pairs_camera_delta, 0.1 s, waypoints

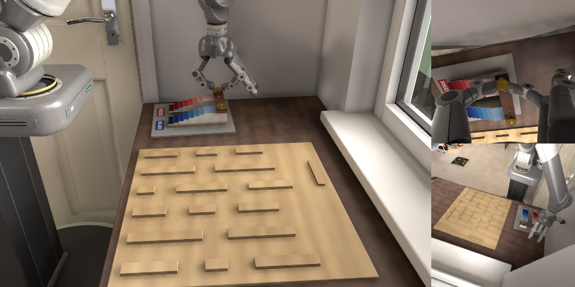R 8 -172 1246, 2 85 53, 99 6 -15, 19, tips 0 -23 158, 30 110 169, 0 19 160, -30 115 165. Camera 548, -2 -87 -50

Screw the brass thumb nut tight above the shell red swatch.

position x=+0 y=+0 z=+0 rotation rx=+0.7 ry=+26.0 rz=+16.2 grip=-14 thumb thumb_x=+0 thumb_y=+5 thumb_z=-3 index index_x=+0 index_y=+0 index_z=+0 middle middle_x=+0 middle_y=-10 middle_z=-5 ring ring_x=+0 ring_y=-10 ring_z=+7
